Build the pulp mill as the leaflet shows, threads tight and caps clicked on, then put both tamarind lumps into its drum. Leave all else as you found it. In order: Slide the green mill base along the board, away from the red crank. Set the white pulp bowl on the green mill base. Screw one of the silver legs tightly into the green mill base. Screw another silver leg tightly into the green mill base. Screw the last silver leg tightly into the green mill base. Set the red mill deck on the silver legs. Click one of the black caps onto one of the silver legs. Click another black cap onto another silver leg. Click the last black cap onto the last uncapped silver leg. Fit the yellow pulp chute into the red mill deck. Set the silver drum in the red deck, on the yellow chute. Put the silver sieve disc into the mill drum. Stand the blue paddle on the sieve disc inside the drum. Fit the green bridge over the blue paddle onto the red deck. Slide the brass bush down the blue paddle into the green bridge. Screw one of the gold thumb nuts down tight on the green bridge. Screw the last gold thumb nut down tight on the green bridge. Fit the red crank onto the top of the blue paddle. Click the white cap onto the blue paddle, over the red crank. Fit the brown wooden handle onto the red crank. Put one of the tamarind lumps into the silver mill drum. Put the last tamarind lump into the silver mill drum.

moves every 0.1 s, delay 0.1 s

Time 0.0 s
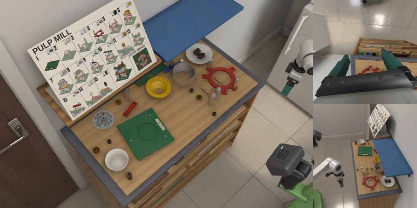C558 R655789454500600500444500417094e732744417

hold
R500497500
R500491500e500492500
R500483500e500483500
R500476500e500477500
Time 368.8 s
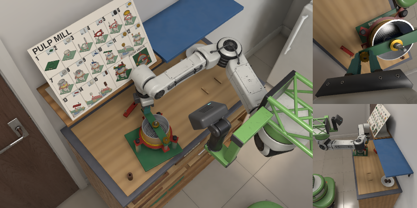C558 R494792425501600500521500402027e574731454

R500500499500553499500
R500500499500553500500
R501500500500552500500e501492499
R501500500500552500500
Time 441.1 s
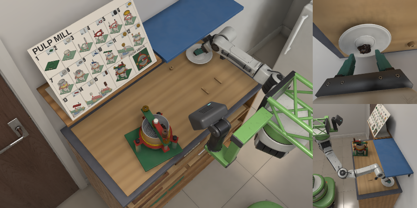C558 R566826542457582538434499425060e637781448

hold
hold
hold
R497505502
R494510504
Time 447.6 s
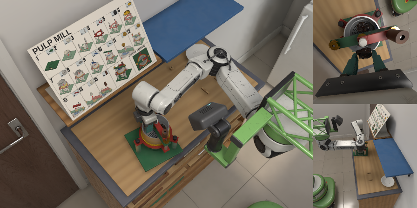C558 R495785401499600499546500411043e565741450

R500514500
R500516500
R501514500
R500509500
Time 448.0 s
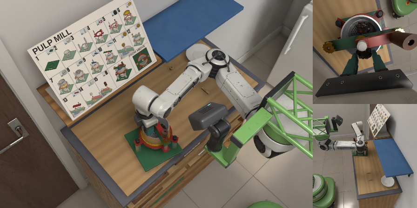C558 R495792401500600500549500413043e564745450

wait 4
R500499500500500500509
hold
hold
R501500500
hold
hold
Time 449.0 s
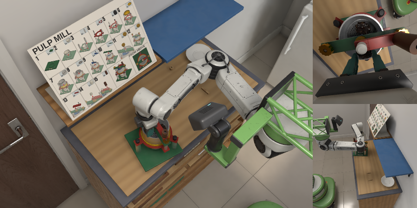C558 R495794401500600500549500413043e565746450

hold
hold
hold
hold
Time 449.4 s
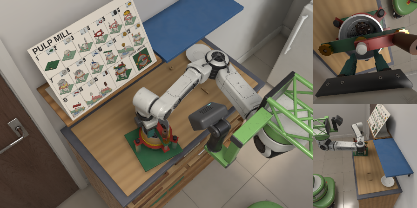C558 R495794401500600500549500413052e565746451

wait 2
R500493500
R500481500
R500465500500500500540e499475499
R500451500500500500540e501453497
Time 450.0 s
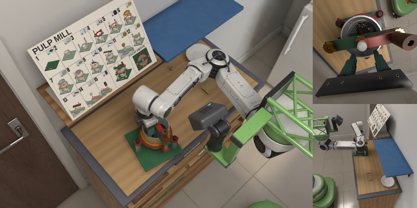C558 R495791401500600500549500413052e565745450

R500446500500500500540e502449495
R500450499500500500540e503458494
R500460499500500500540e505463494
R500473500500500500540e506470495
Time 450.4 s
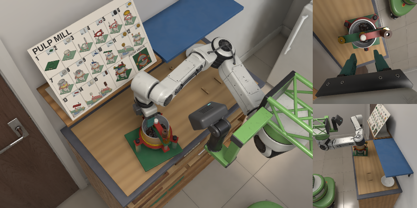C558 R495768401500600500549500413052e565726449

R500485500500500500539e503482496
R500494500
hold
hold
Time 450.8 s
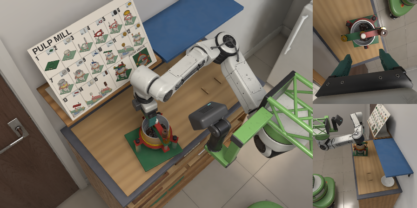C558 R495763401500600500549500413087e567718447

hold
hold
hold
hold
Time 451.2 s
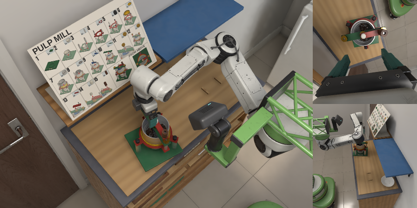C558 R495763401500600500549500413094e567718447

hold
hold
hold
hold
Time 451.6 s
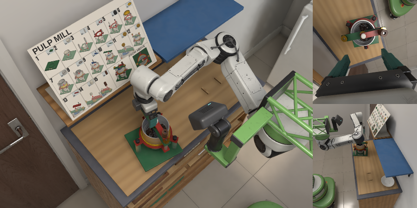C558 R495763401500600500549500413094e567718447

done
